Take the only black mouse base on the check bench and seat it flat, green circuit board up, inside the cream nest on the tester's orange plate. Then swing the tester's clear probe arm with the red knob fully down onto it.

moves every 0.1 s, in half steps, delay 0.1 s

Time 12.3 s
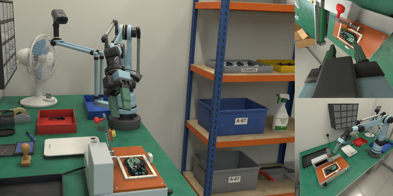C514 R479575506519575437446561557053

R424484446491558454494
R447500445494538468500
R475510457496516486500
R492510476
hold
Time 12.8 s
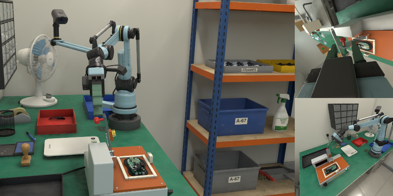C514 R464572495513566426496575566044

R500502500
R502502501500500500500
hold
R502504494500500500496
R503512486
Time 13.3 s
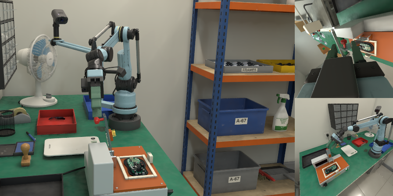C514 R463573494513565425496576565044

R504518478500500500492
R504520476
R504520478500500500494
R502516482
R502512488
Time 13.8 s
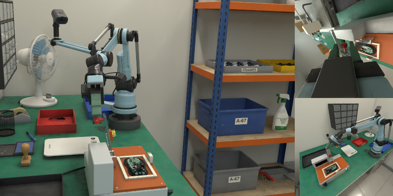C514 R464577490513565425496576565034

R502506494
hold
hold
R500500500500500500485
hold
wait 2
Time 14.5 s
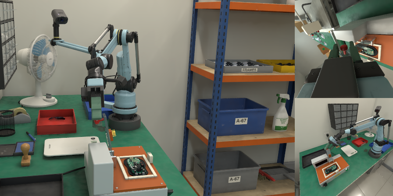C514 R464579487513565425496576565034

hold
R500500500500500500496
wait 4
R508496503498498506500
R518494504496492511500
R529490508495488515500
R537490511495484520500
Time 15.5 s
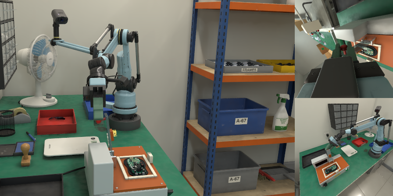C514 R466578488512565425491576564022

R545492512496480524500
R550494514496478528500
R554500515496478528500
R554504515498478529500
R554510515502478530500
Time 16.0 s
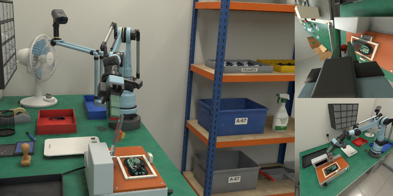C514 R478576491510564424463573557022

R552514514504480531500
R552520514504480531500
R550524514506482532500
R546530514508482532500
R542532513510484533500
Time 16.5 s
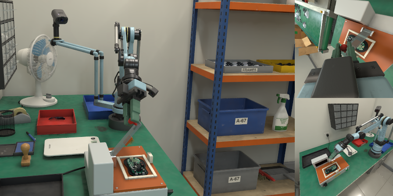C514 R491581494504569428433556550022

R540538512510486533500
R537542511512488532500
R530542511512490532500
R526542509513492530500
R521540507512494526500
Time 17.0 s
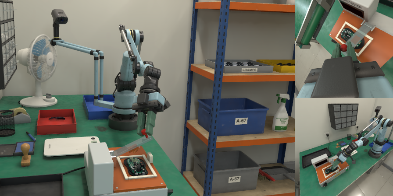C514 R501591497489575435415527545022

R515534505509496522500
R511528506509498518500
R507524505508498513500
R507520505507498511500
R505516504504500508500
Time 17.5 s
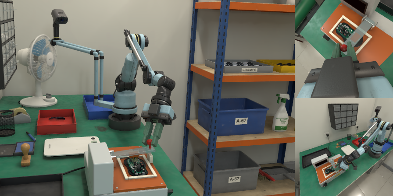C514 R505600498475576440410504543022

R503512503502500505500
R501506503501500504500
hold
hold
R500500500500500500500
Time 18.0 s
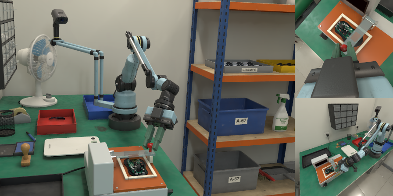C514 R505602498471575441410499543022

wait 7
R500500500500500500513
hold
hold
hold
hold
hold
hold
R502492505
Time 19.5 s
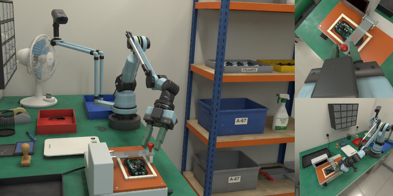C514 R505602498471575441410499543034

R509480516502500501506
R513462524
R513442528500500500514
R514432526
R511430523500500500506
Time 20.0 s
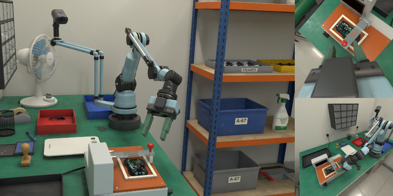C514 R508592503471575441410498543054

R507442515
R505458510
R502476505
hold
hold
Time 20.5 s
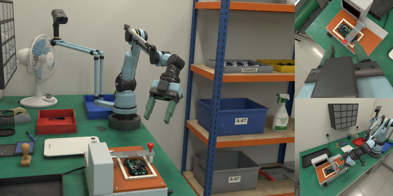C514 R509581507471576442410498543060

hold
hold
hold
hold
hold
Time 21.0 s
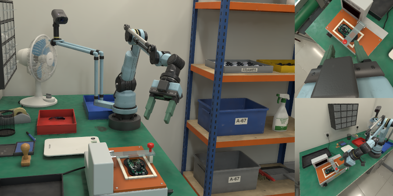C514 R509581507471576441410498543060

hold
hold
hold
hold
hold
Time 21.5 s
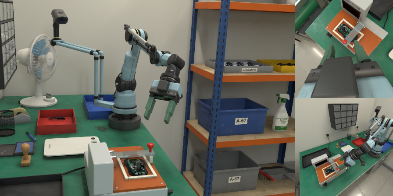C514 R509581507470576441410498543060

done
